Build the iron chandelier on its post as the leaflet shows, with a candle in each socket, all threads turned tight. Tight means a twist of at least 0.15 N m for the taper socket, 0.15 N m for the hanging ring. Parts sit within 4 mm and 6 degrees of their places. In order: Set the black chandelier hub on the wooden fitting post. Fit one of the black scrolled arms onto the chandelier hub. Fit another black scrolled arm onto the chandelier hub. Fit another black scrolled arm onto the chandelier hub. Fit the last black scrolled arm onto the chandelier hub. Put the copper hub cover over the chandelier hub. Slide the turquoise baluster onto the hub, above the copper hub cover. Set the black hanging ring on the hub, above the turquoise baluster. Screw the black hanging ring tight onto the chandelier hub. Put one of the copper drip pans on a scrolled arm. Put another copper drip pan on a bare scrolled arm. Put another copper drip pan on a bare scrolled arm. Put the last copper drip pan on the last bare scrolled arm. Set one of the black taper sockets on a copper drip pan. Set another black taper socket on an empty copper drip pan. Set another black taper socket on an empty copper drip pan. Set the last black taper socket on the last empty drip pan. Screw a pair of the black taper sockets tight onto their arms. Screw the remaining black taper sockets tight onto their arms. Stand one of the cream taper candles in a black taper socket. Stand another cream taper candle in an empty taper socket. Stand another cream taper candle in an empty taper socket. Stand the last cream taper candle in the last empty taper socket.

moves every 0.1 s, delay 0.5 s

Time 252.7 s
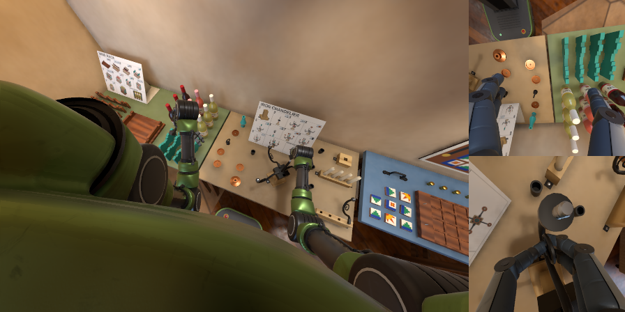C565 R598727337535592483522474406000t500493644i512504646m488504646e562652248 L443672357503600498417504556126t500575645i512426647m488426647e454656271

hold
hold
hold
Rt500508496i500492496m500491495
Rt500501500i500499500m500499500
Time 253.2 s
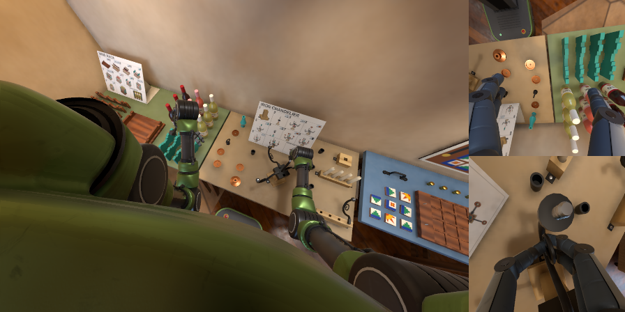C565 R598731337533593482523474406000t500493644i512504646m488504646e563652249 L443672357503600498417504556126t500575645i512426647m488426647e454656271

Rt500498500i500502500m500502500
Rt500497500i500503500m500503500
Rt500496500i500503500m500504500
Rt500492500i500510500m500511500
Rt500488501i500511501m500514500
Rt500491501i500510500
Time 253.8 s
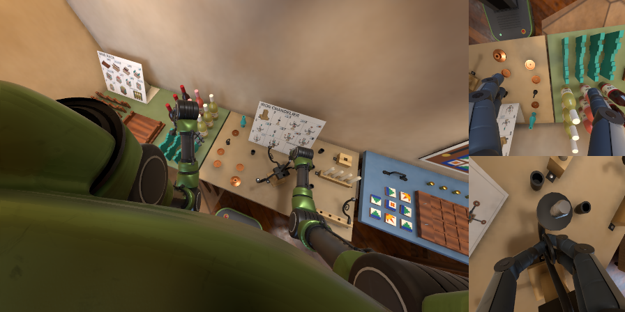C565 R599731337533593482523474406000t500492644i512505646m488504646e563652249 L443672357503600498417504556126t500575645i512426647m488426647e454656271

Rt500496501m500506500
Ri500503500m500501500
R499493500
R497482501
R495471501
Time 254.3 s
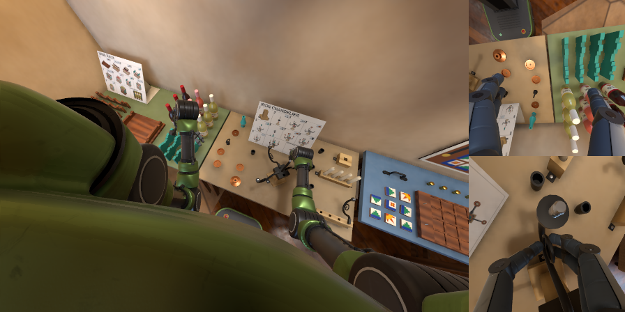C565 R599731337533593482523474406017t500481645i512515646m488516646e563652249 L443672357503600498417504556126t500575645i512426647m488426647e454656271

R493463502
R497460494
R504459481
R515467465
R526481451
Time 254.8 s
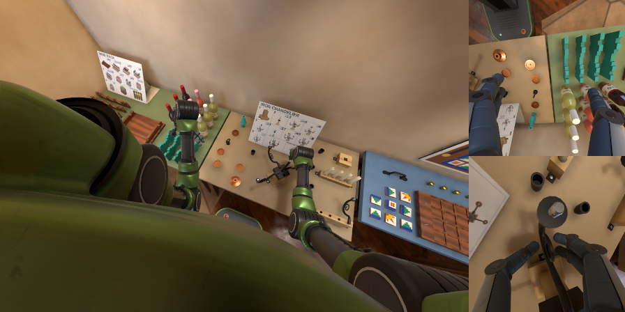C565 R598728337533593482523474406022t500480645i512519646m488519646e563652249 L443672357503600498417504556126t500575645i512426647m488426647e454656271

R536496443499497501500
R542506441499492501500
R546512442499487501500
R548515444500483501500
R549517446500480501500
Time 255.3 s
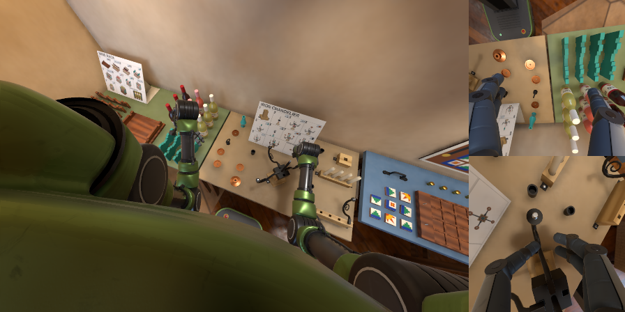C565 R600713331533593483523474406022t500480645i512519646m488519646e561654239 L443673356503600498417504556126t500575645i512426647m488426647e454656271

R550518448500478501500
R552519450499476501500
R554519451499474501500
R556520454499474501500
R558520457499474501500
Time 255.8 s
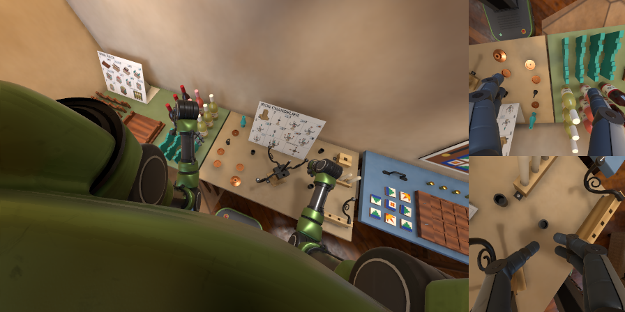C565 R617716309533593487537475411022t500480645i512519646m488519646e559656227 L443672357503600498417504556126t500575645i512426647m488426647e454656271

R559521460499476501500
R560521464498477501500
R555519471498481501500
R547516480499486501500
R534512489499491500500
